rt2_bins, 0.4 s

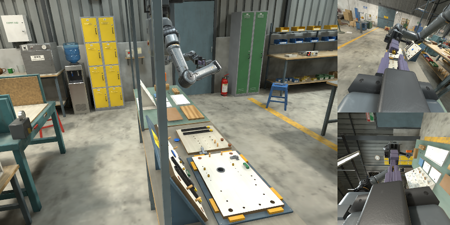R 380 -14 483, 0 100 0, 19 0 -98, 4. L 380 46 481, 0 -100 0, -100 0 3, 27. Base. Camera -229 -1850 821, 14 92 -37, 99 -17 -4

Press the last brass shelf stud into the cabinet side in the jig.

0 128 128 128 128 128 128 255 128 106 129 129 128 129 182 128 128 128
